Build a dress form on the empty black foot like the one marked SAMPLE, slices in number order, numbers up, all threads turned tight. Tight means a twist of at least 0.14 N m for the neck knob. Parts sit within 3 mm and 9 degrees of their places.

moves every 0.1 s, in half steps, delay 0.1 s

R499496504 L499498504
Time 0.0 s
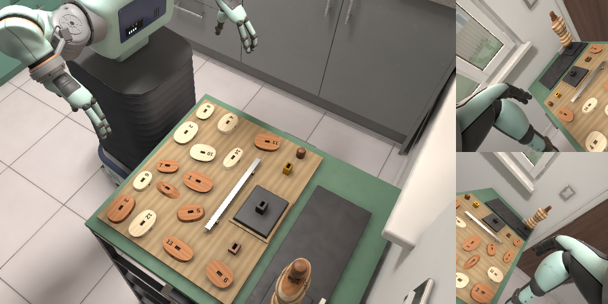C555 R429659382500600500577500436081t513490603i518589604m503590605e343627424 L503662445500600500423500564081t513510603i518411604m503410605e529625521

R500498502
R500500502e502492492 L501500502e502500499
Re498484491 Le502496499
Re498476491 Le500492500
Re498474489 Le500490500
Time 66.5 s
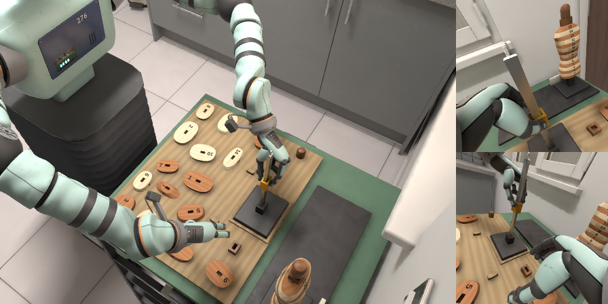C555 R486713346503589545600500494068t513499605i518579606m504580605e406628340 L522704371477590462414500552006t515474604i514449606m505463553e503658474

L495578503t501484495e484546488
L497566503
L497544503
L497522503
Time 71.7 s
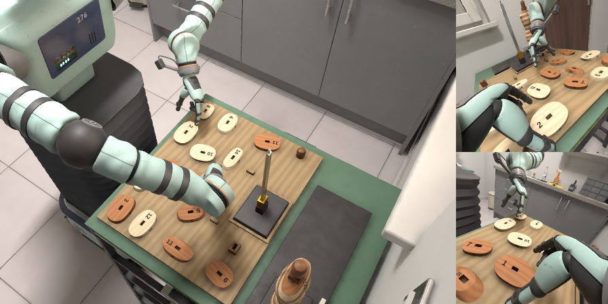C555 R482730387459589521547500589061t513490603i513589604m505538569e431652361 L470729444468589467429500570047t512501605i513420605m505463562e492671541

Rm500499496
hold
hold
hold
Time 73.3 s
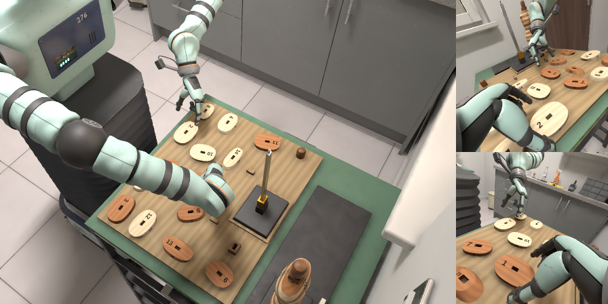C555 R482730387459589521547500589046t513498605i513577607m505536563e431652361 L470729444468589467429500570047t512501605i513420605m505463562e492671541

Rt500503500i500504499m500500499
Rt500509501i500498500m500500498
Rt499500500i500504498m500501500
Ri500504498m500500501
Ri500506498m500500501
Ri500505498
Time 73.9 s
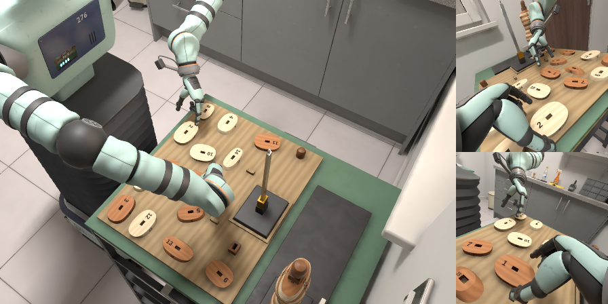C555 R482730387459589521547500589043t513501605i513576607m505537562e431652361 L470729444468589467429500570047t512501605i513420605m505463562e492671541

Rt500499500i500504498
Ri500505498
Rt501506501i500502500m500500499
Rt501513501i500495501m500500497
Rt501518500i500489501
Rm500500497
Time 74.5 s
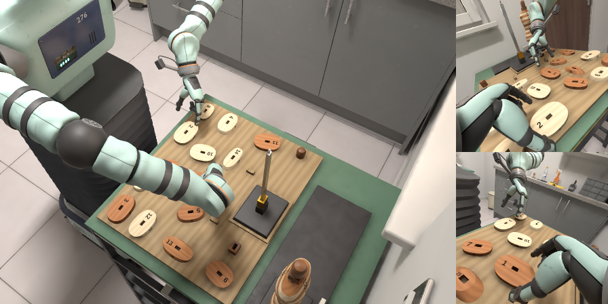C555 R482730387459589521547500589041t513503605i513577607m505537562e431652361 L470729444468589467429500570047t512501605i513420605m505463562e492671541

Rt500490499i500509498m500500502
Rt499485499i500511497
hold
hold
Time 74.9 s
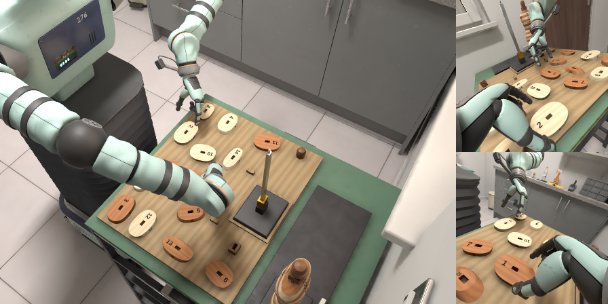C555 R482730387459589521547500589038t513506605i513577607m505536561e431652361 L470729444468589467429500570047t512501605i513420605m505463562e492671541

R493502503
R489508510500498498500
R488518518
R484528525
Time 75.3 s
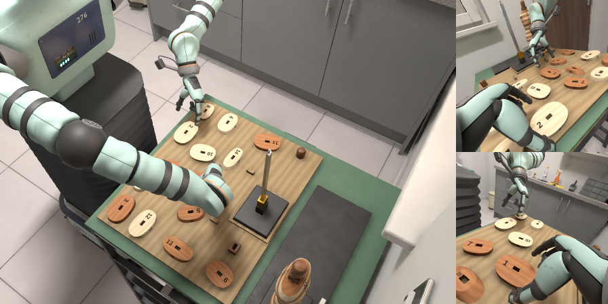C555 R482731388460589521546500589046t513499604i513580605m505537562e431652361 L470729444468589467429500570047t512501605i513420605m505463562e492671541

R484532523
R488528516
R492520508
R495512503
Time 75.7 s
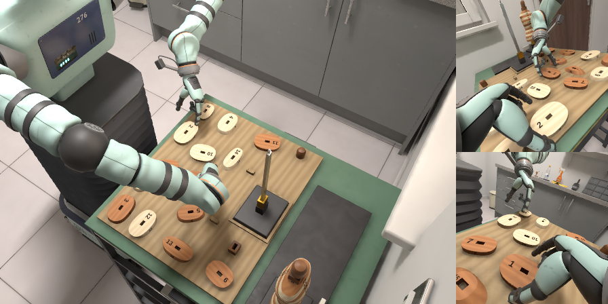C555 R479738393460589521546500589046t513499604i513580605m505537562e431656362 L470729444468589467429500570047t512501605i513420605m505463562e492671541

hold
R496500499
hold
hold
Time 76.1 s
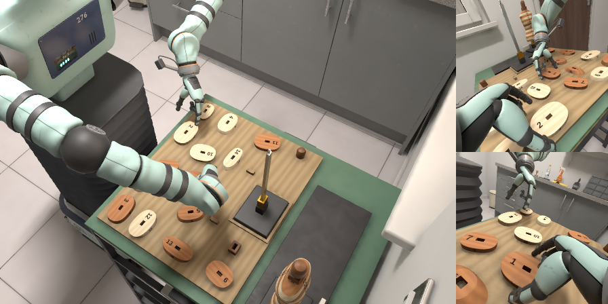C555 R479740393460589521546500589046t513499604i513580605m505537562e431658362 L470729444468589467429500570047t512501605i513420605m505463562e492671541

Rt500502500i500498500
Rt500506500i500494500
Ri500494500
Rt500506500i500494500
Rt500505500i500494500
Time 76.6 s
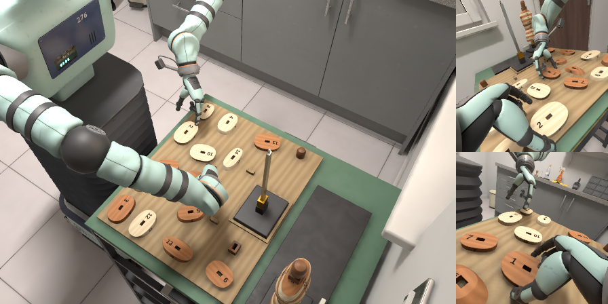C555 R479740393460589521546500589039t513504604i513574605m505537562e431658362 L470729444468589467429500570047t512501605i513420605m505463562e492671541

Rt500504500i500494500
Rt500501500i500499500
Rt500505500i500494500
Rt501512500i501488500m500500497
Rt501517499i501483499
hold
Rt501518498i501483498m500500497e507496512
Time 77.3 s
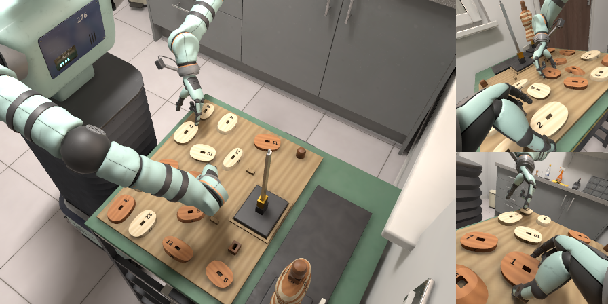C555 R479740393460589521546500589033t512507605i513570605m505537560e431658362 L470729444468589467429500570047t512501605i513420605m505463562e492671541

Re515488522
R498496501m500500497e518486529
Rm500500497e518488529
R498494501e514488526
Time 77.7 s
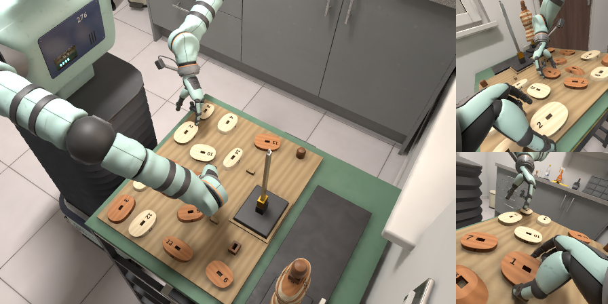C555 R479740393460589521546500589033t512508604i513570605m505537557e433655366 L470729444468589467429500570047t512501605i513420605m505463562e492671541

R496486499e506486510
R494476499498504500500m500500498e498480491
R493470496498514500500e492464482
R488466497500522500500
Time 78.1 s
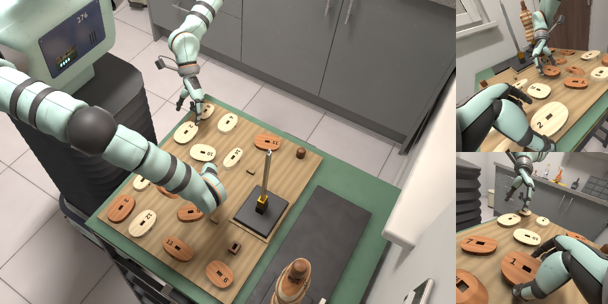C555 R479737393461589522548500588033t512508604i513570605m505537554e435650368 L470729444468589467429500570047t512501605i513420605m505463562e492671541

R487470495502528500500
R487472493500534500500m500501499
R485474494500536500500
R483474494500536500500
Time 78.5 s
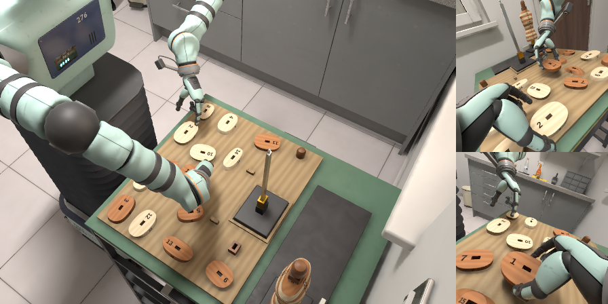C555 R477731392467589530568500574033t512508604i513570605m505537553e430639361 L470729444468589467429500570047t512501605i513420605m505463562e492671541

R485474494500538500500
R485476494502538500500
R483476494502536500500
R485476494500536500500
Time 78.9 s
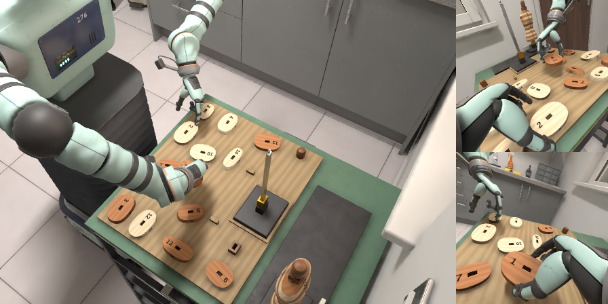C555 R474726391477589539586500551033t512508604i513570605m505538553e423631353 L469729444468589467429500570047t512501605i513420605m505463562e492671541

R484476496500536500500
R484474496500536500500
R484476496500536498500
R484476496500536498500
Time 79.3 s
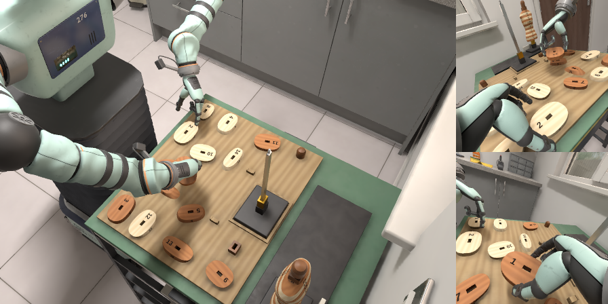C555 R471721390489589543597500525033t512508604i513570605m505538553e413628345 L469729444468589467429500570047t512501605i513420605m505463562e492671541

R484476496502536500500
R482478496502536500500
R482478496500538500500
R489474493498536500500
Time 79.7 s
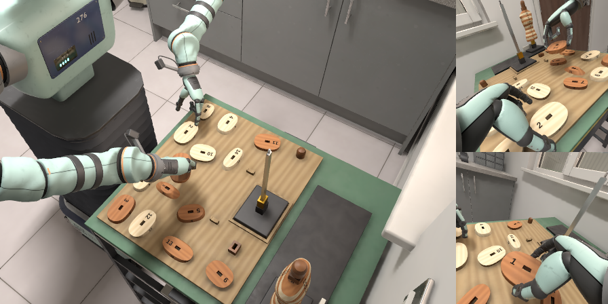C555 R469717390501589546600501496033t512508604i513570605m505538553e398636334 L469729444468589467429500570047t512501605i513420605m505463562e492671541

R499466485498532500500
R513458478500528498500
R534446469500522498500
R549436458500518500500
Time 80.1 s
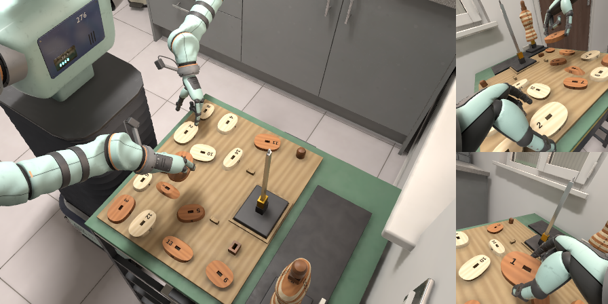C555 R471709385512589544596500473033t512508604i513570605m505538553e390639331 L469729444468589468429500570047t512501605i513420605m505463562e492671541

R558430452500516500500e520438519
R561428451500516500500e523436524 Le501500496
R561426451498516500500e523442526
R559426450498514500500e525452526
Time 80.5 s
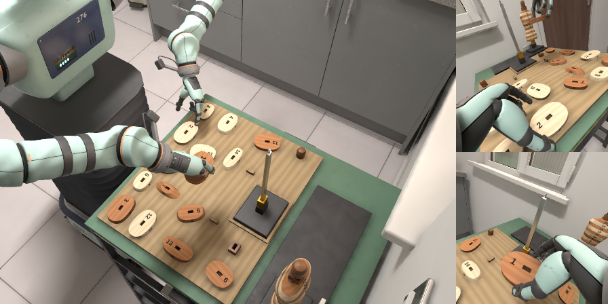C555 R484694374517589542592501461033t512508604i513570605m505538553e393626334 L469729443468589468429500570047t512501605i513420605m505463562e492671541

R559426448500514500500e525464524
R561426451500514498500e526474522
R560430453500516498500
R559432458498514500500
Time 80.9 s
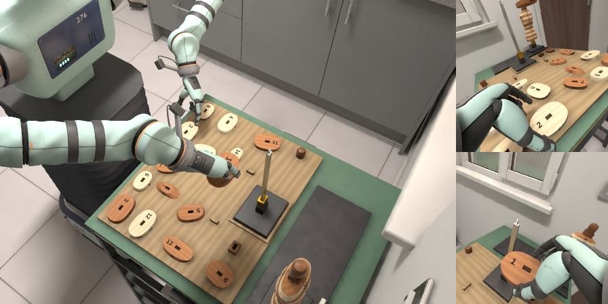C555 R498678363522589540587500451033t512508604i513570605m505538553e398617340 L469729444468589468429500570047t512501605i513420605m505463562e492671541

R556442472498510500500
R548454487
R535472500500504500500
R519486505
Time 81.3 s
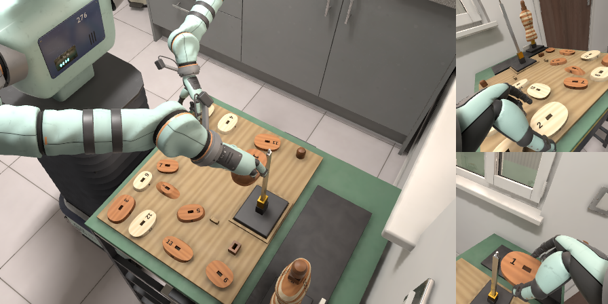C555 R511667358524589539584501446033t512508604i513570605m505538553e406617344 L470729444468589468429500570047t512501605i513420605m505463562e492671541

R507492504499502498500
hold
hold
R501496506 L496504493
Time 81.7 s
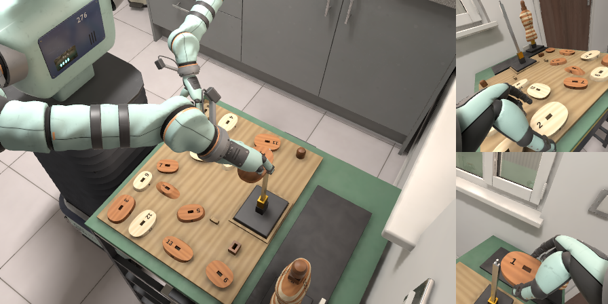C555 R513666359524589538584500445033t512508604i513570605m505538553e409617346 L469729444468589467429500570047t512501605i513420605m505463562e492671541

R508496516 L495514485
R517498531 L495524478
R525498543 L492532473500502500500
R525500541 L493532478
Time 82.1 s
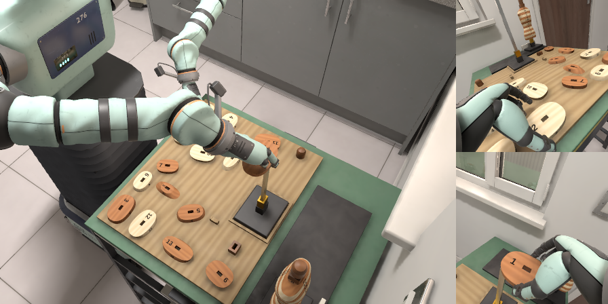C555 R516666363525589538584500445033t512508604i513570605m505538553e411617348 L469734440468589468429500570047t512501605i513420605m505463562e493676538

R520504536 L495526485
R511510523 L496518493
R504516511 L496510499
R499522504500500498500e507508504 L498502500
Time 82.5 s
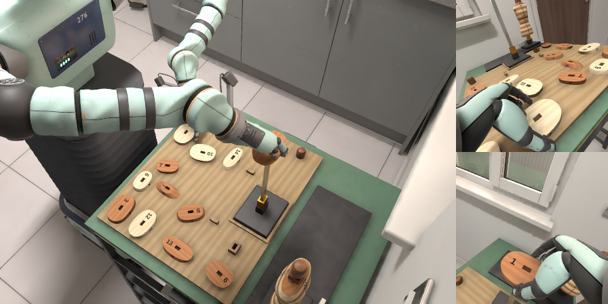C555 R521668370524589538584500445033t512508604i513570605m505538553e417618353 L468740437468589468429500571047t512501605i513420605m505463562e492682535

R498528501e507508504
R496540501
R496556499
R498572500
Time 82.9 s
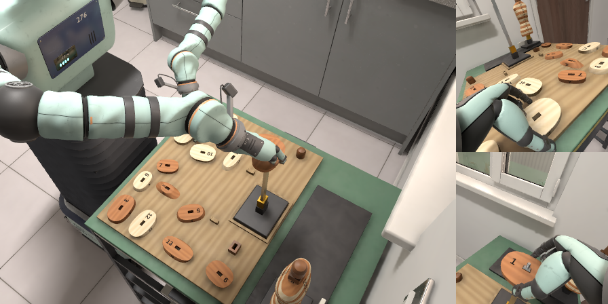C555 R521677370525589538584500445033t512508604i513570605m505538553e418619353 L468740437468589468429500571047t512501605i513420605m505463562e491683535

R498588501
R496594501
R496594501
R496594499e522554509
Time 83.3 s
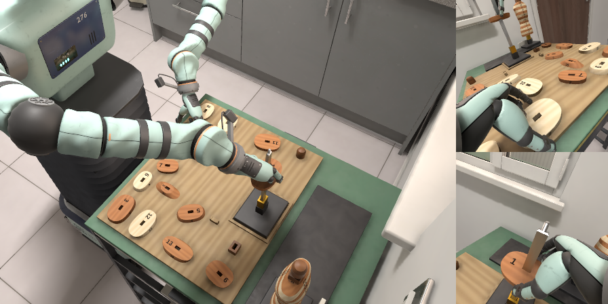C555 R521697370525589538584500445033t512508604i513570605m505538553e422628353 L468740437468589468429500571047t512501605i513420605m505463562e491682535

R496590499e520556511
R496580501e516556510
R498564501
R496540499
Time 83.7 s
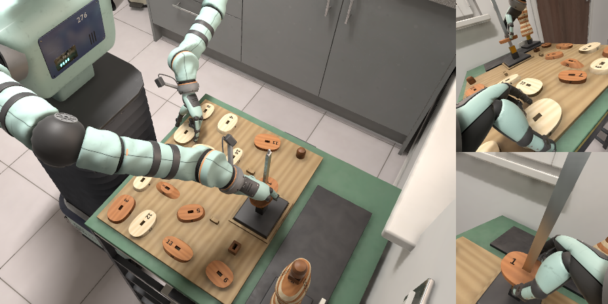C555 R521717370525589538584500445033t512508604i513570605m505538553e426640355 L468740437468589468429500571047t512501605i513420605m505463562e491682535

R496518499
hold
R496498501
Rt500517498
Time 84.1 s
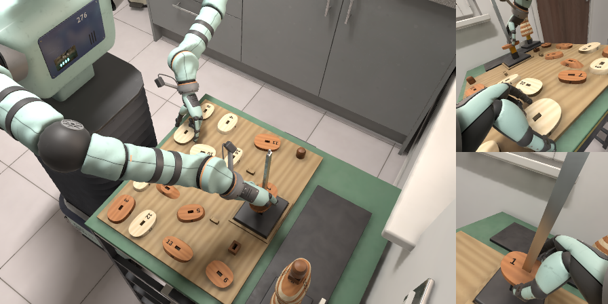C555 R521721370525589538584500445033t512508604i513570605m505538553e427645355 L468740437468589468429500571047t512501605i513420605m505463562e491683535

hold
hold
hold
hold
L498498500
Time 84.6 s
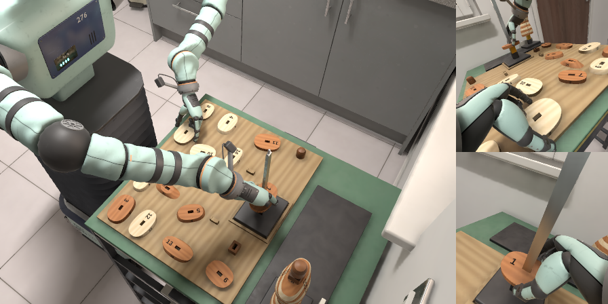C555 R521721370525589538584500445033t512508604i513570605m505538553e427645355 L468740437468589468429500571047t512501605i513420605m505463562e491683535

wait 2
Rt500513499i501487499 Lt500498500i499504500
Rt500504500i500496500 Lt500496500i499506500
Rt500499500i500501500 Li500506500
Rt500499500i500501500 Lt500497500i500505500
Rt500498500i500502500 Lt500497500i500506500
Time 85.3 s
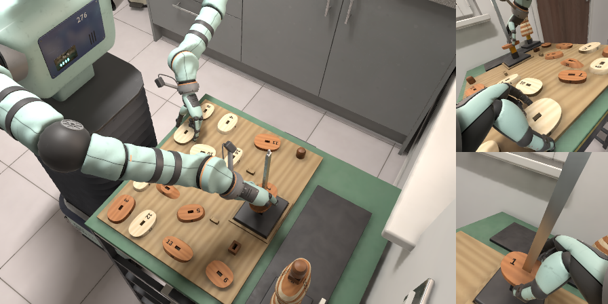C555 R521721370525589538584500445035t512507604i513571605m505538553e427645355 L468740437468589468429500571041t512498605i512425605m505463562e491683535

Rt500498500i500502500 Lt500497500i500506500
Rt500494500i500506500m500500501 Lt500497500i500506500
Rt500493500i500507500m500499505 Li501503500
Rt501495500m500498506 Lt501491500i501509500m500500498
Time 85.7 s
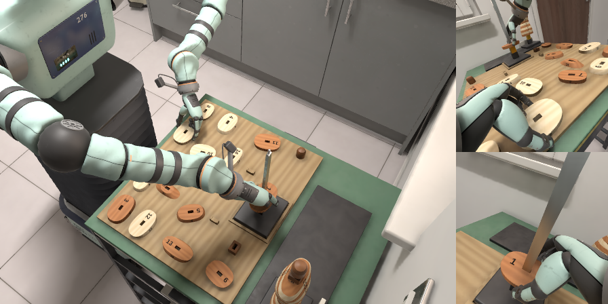C555 R521721370525589538584500445039t512504604i512574606m505538553e427645355 L468740437468589468429500571038t512497605i512429605m505463562e491683535

Rm500499506 Lt501484500i501515499m500500497
Rm500500505 L498496500t501484499i501516498
R491494494m500501504 L499488498t501482499i501517498m500500497e510488492
R483490484 L503476495m500500497e514480491
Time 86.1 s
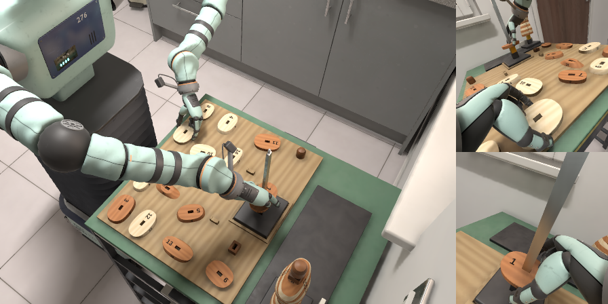C555 R521721370525589538584500445046t513499604i512579606m505536559e427645355 L468740437468589468429500571036t513495605i512431605m505463560e491683535

R467486474 L513460487
R450482468500498500500 L526444477500498500500m500500497
R429484471500496500500 L541434464
R414492482500492500500 L553432457500498500500
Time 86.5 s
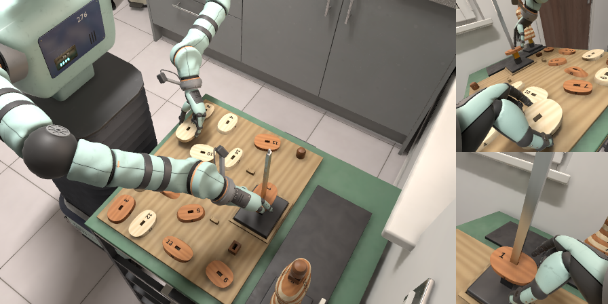C555 R515719365525589538584500446047t513499604i512579606m505537562e421642349 L472732434468589467429500570036t512495605i512431605m505463557e495677532

R404502496502488500500 L556430454m500500498
R398510507501488502500 L558428452500498500500
R395512510501488502500 L558430454e526442461
R395512510502486500500 L560430454500498500500m500499498
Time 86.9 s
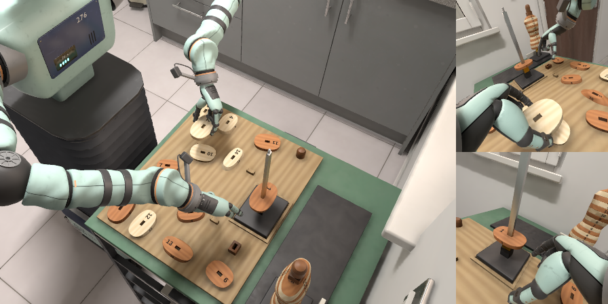C555 R495719363522589539587499451047t513499604i512579606m505537562e404643336 L485717424468589467428500569036t512495605i512431605m505463554e502665525

R397514509500486500500 L560430454
R397514509500486500500e427504479 L558430454500496498500
R397514511501486502500 L558430454
R397512511501486502500 L560430454498498500500
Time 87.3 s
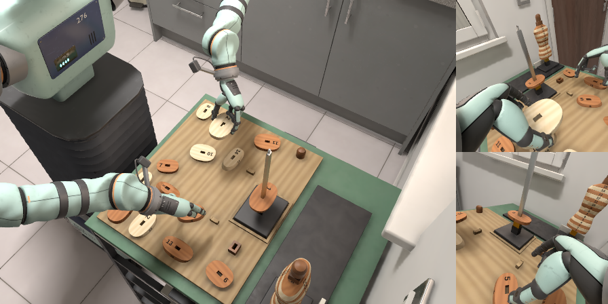C555 R472722364519589541592499460047t513499604i512579606m505537562e385645329 L499702413469589467427499568036t512495605i512431605m505462552e506653517

R397514511502486500500 L560430454498498500500
R397514511502486500500 L560430454
R397514509501486502500 L560430454500496498500
R399514509501488502500 L558430454
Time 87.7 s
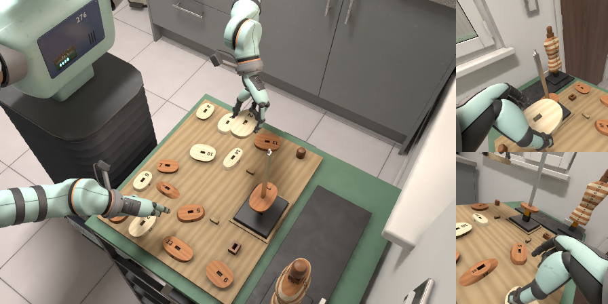C555 R449725366515589543595499469047t513499604i512579606m505537562e366646327 L513687402469589467426499567036t512495605i512431605m505462552e508645508

R403512510500488500500 L556432454
R411512510500488500500 L552436455498498500500
R435510507501490502500 L541446456
R460504505 L528458457499496498500
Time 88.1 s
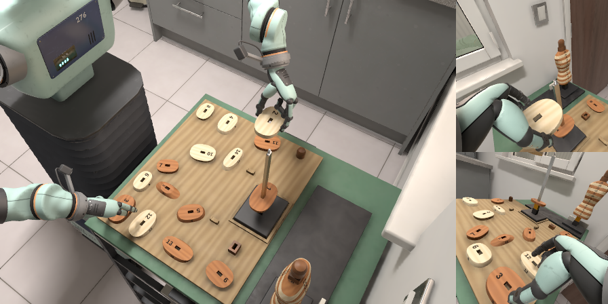C555 R428728368511589544597499478047t513499604i512579606m505537562e349644329 L525673392469589466425499566036t512495605i512431605m505462552e508640495

R481502504500498500500 L516472467
L505484479
R497498503 L500492492
hold
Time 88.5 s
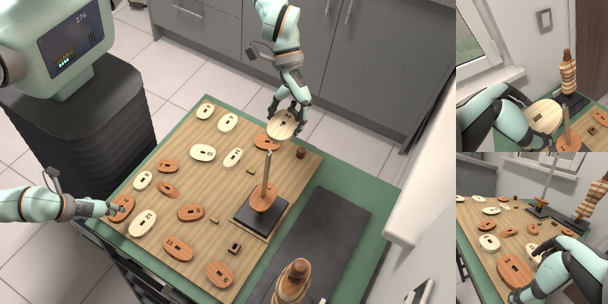C555 R423730368510589544598499480047t513499604i512579606m505537562e345643330 L529666383470589466424499565036t512495605i512431605m505462552e506638486

hold
hold
hold
R501498504 L499498504
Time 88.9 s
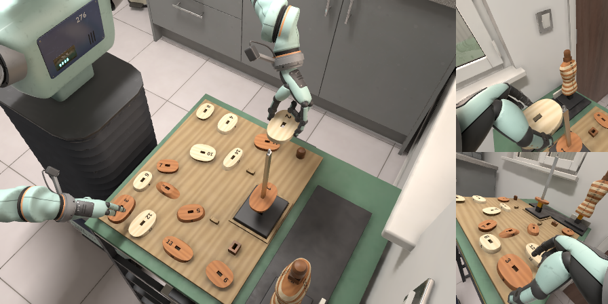C555 R423729368509589544598500480047t513499604i512579606m505537562e345643330 L529666383470589465424500565036t512495605i512431605m505462552e506638485

L499498506
hold
L499496504
hold
hold
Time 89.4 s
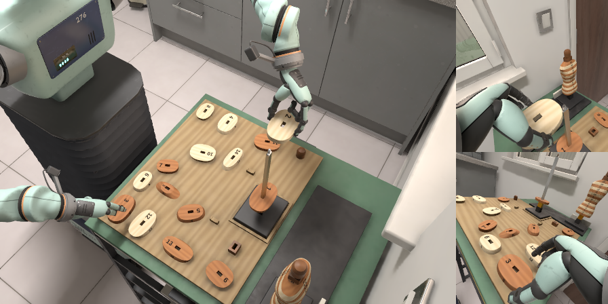C555 R423729368509589544598500480047t513499604i512579606m505537562e345644330 L530666384471589465424500565036t512495605i512431605m505462552e506638486

R504506507 L495496495500502500500
R511514515 L489498485500504500500
R516524520 L480498473500506500500
R519534523 L474498461500508500500
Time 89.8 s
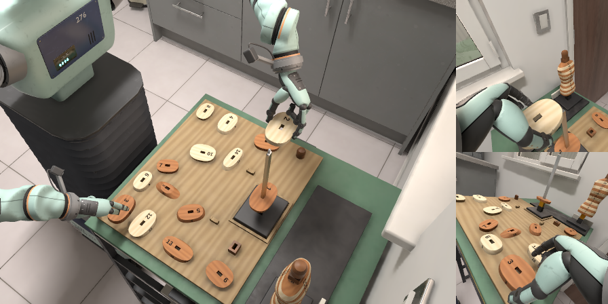C555 R425732370509589544598500480047t513499604i512579606m505537562e347646329 L528666381470589466425500567036t512495605i512431605m505462552e506638484

R516532518500500500500 L474498461500508500500
R508526510e523528497 L477502468498506500500
R503518507500500500500 L482506479
R501508504 L490512489
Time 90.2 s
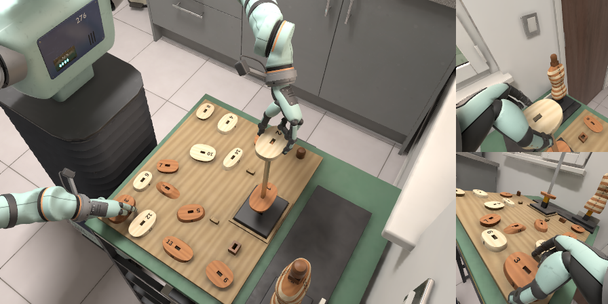C555 R428739373509589545598500480047t513499604i512579606m505537562e351655328 L523667372468589468429500571036t512495605i512431605m505462552e504639476

R499502504 L495518497500500500500
L498526501
L499538504
L499550504e502524500
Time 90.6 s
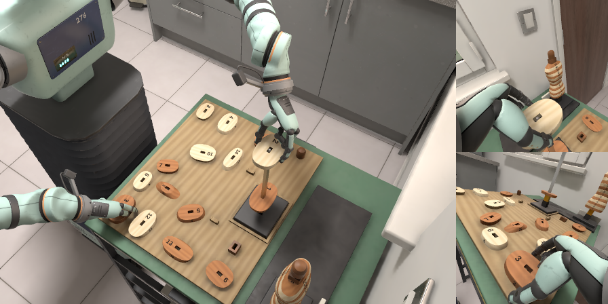C555 R428740373509589545598500480047t513499604i512579606m505537562e352656328 L522673371468589468429500571036t512495605i512431605m505462552e503642474

L499566504e500532500
L499582504e499544498
L499590504
L497592503
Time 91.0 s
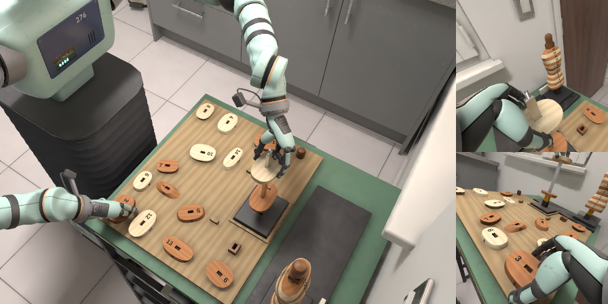C555 R428740373509589545598500480047t513499604i512579606m505537562e352656328 L522690371468589468429500571036t513495605i512431605m505462552e504649475

L499592504
L499590504
L497576503
L498560501
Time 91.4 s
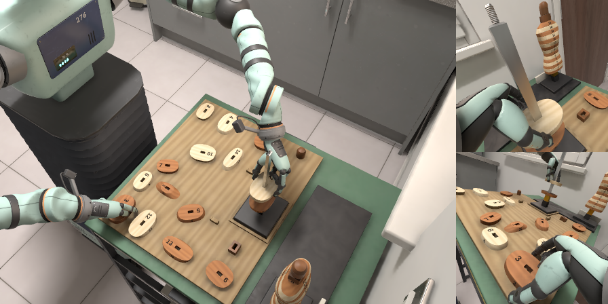C555 R428740373509589545598500480047t513499604i512579606m505537562e352656328 L522710371467589468429500571036t513495605i512431605m505462552e502661474

L499538504
L499518504
hold
hold
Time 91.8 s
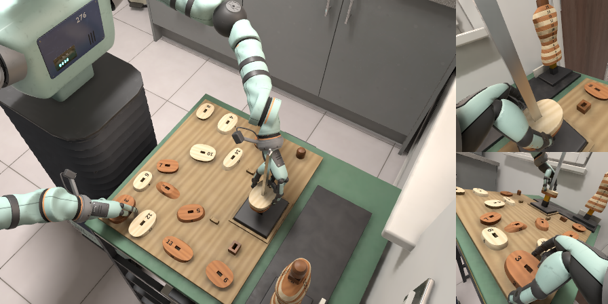C555 R428740373509589545598500480047t513499604i512579606m505537562e352656328 L522718371468589468429500571036t513495605i512431605m505462552e500666473

hold
hold
hold
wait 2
L498496501
